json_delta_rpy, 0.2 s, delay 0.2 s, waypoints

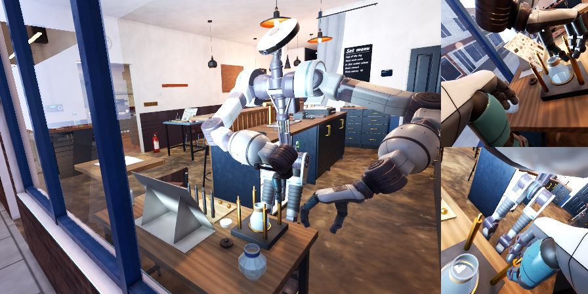R 438 216 880, -4 -2 -100, -93 -37 4, 4, tips 21 45 153, 34 71 154, 8 68 153. L 569 431 892, 13 -23 -96, -47 84 -26, 68, tips 21 -14 153, 34 -102 155, 9 -102 154. Base. Camera 1310 658 1338, -73 -65 -22, -65 76 -6

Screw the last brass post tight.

{"right": {"position": {"x": -2.3, "y": -0.5, "z": -2.3}, "rotation": {"roll": 0.7, "pitch": 0.3, "yaw": -29.0}, "grip": 0.00, "thumb": {"thumb_x": 3.2, "thumb_y": 28.8, "thumb_z": -11.0}, "index": {"index_x": -2.9, "index_y": -14.6, "index_z": -5.9}, "middle": {"middle_x": -0.5, "middle_y": -10.1, "middle_z": -4.6}}, "left": {"position": {"x": -0.4, "y": 0.3, "z": 0.1}, "thumb": {"thumb_x": 0.1, "thumb_y": -0.1, "thumb_z": 0.0}, "index": {"index_x": 0.0, "index_y": -0.2, "index_z": 0.0}}, "base": {"forward": -0.6, "left": 0.5, "turn_left": 0.0}}
